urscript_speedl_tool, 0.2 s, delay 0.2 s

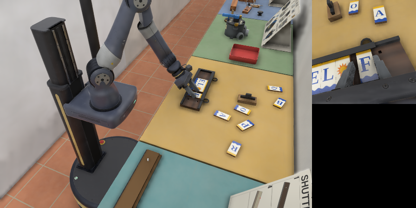R 194 760 939, 64 71 -29, -40 -1 -92, 44. Base. Camera 795, -1 67 75, 100 1 0

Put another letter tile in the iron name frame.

speedl(in_tool([0.125, 0.044, -0.027, -0.05, 0.06, 0.14]), a=5)
rq_move(116)
set_base([0.000, 0.000, 0.00])
